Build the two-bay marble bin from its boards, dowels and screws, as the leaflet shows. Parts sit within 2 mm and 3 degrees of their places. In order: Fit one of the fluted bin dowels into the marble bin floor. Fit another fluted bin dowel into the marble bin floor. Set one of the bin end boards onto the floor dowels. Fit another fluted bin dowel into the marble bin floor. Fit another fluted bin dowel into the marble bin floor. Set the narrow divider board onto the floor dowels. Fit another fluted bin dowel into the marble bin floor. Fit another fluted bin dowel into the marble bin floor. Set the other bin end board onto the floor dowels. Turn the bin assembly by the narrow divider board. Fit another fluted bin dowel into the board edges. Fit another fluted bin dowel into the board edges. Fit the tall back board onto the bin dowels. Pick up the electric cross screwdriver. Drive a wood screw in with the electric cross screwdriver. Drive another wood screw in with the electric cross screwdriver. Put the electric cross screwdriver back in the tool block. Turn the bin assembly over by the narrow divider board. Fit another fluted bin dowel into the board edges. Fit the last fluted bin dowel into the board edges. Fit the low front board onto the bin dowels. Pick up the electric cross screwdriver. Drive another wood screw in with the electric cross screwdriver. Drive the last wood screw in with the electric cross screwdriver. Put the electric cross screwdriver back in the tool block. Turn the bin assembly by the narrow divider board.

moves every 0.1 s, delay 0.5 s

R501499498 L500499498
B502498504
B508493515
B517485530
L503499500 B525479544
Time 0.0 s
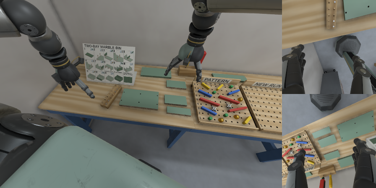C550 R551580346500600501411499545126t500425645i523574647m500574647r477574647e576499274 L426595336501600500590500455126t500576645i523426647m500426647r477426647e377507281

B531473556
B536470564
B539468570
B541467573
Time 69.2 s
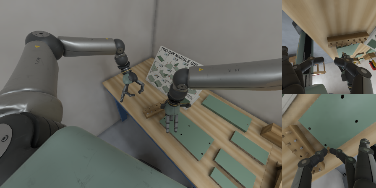C550 R540641323500600500506500400003t500488644i523587641m500508646r477587641e589530284 L495628354537577448591479534024t500522629i523398629m500480631r477397629e416544340

hold
hold
hold
R501501499
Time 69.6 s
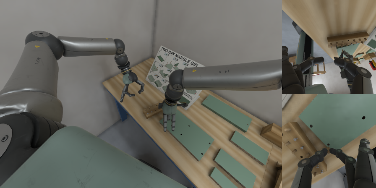C550 R539644325500600500506500400003t500488644i523587641m500508646r477587641e587532286 L495628354537577448591479535024t500522629i523398629m500480631r477397629e416544340

R503503498
R503504498
R502504498
R500503499
R500502499t500507497m500490496
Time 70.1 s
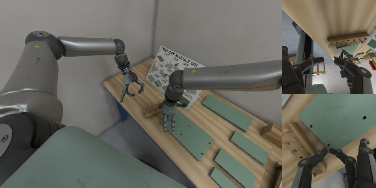C550 R539644325500600500506500400003t500488644i523587641m500508646r477587641e587533286 L495628354537577448591479535024t500522629i523398629m500480631r477397629e416544340

R500501498
R501501498
R501502499
R501502499
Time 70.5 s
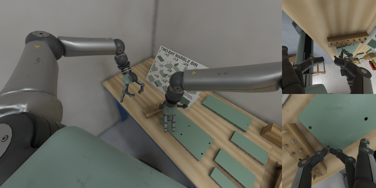C550 R539646325500600500506500400003t500488644i523587641m500508646r477587641e588534286 L495628354537577448591479535024t500522629i523398629m500480631r477397629e416544340

R500502499
R500502499
R500502499
R500499499
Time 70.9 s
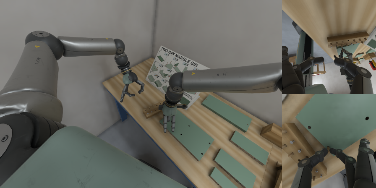C550 R539647325500600500506500400003t500488644i523587641m500509647r477587641e588535286 L495628354537577448591479535024t500522629i523398629m500480631r477397629e416544340

hold
hold
hold
hold
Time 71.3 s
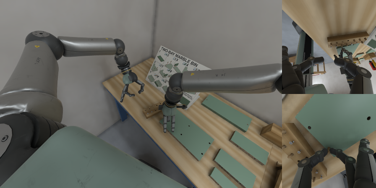C550 R539648325500600500506500400003t500488644i523587641m500509646r477587641e587535286 L495628354537577448591479535024t500522629i523398629m500480631r477397629e416544340

hold
R501500498500501501500t500505498m500491497
Rt500502499m500497499
Rt500499500i500501500m500501500r500501500
R500499498
R500494498t500499500m500501500
R500488497t500499500m500501500
R501486494t500498500i500499501m500503500r500499501
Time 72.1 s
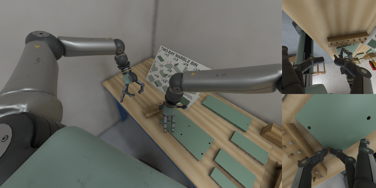C550 R539648325499600500505500400004t500488644i523587641m500509647r477587641e588535286 L495628354537577448591479535024t500522629i523398629m500480631r477397629e416544340

R501488491t500496500i500499501m500504500r500499501
R501493489t500497500i500507495m500505500r500507495
R502497490
R501499493i500512490r500512490
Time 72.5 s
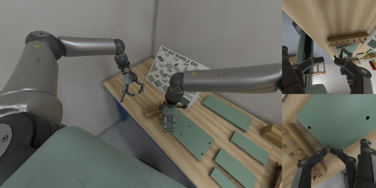C550 R539645325500600500505500400007t500486644i523587641m500510647r477587641e588534285 L495628354537577448591479535024t500522629i523398629m500480631r477397629e416544340

R501500496t500499501
R500502498i500510492r500510492
R500504499i500507494r500507494
R500505499i500504497r500504497
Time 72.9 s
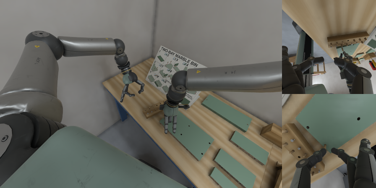C550 R540642321499600500505500400014t500483644i523590639m500515647r477590639e591531284 L495628354537577448591479535024t500522629i523398629m500480631r477397629e416544340

R501505498i500504496r500504496
R501507498
R501508498
R501509497i500503498r500503498
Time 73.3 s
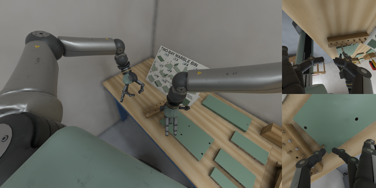C550 R540643321499600500505500400016t500482645i523598634m500516647r477598634e591532284 L495628354537577448591479535024t500522629i523398629m500480631r477397629e416544340

R501510497i500505496r500505496
R501511497i500504496r500504496
R501511496t500497502i500503497r500503497
R501510496t500496502
